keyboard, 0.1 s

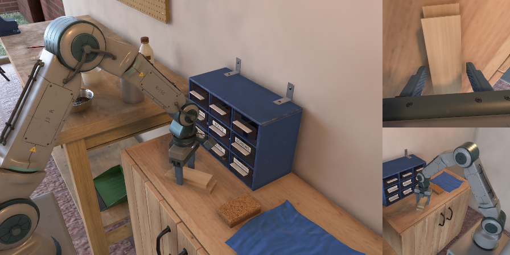R -27 687 810, 1 100 0, -44 0 -90, 68. Camera 716, -1 54 84, 100 1 0

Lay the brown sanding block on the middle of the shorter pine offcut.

> r10
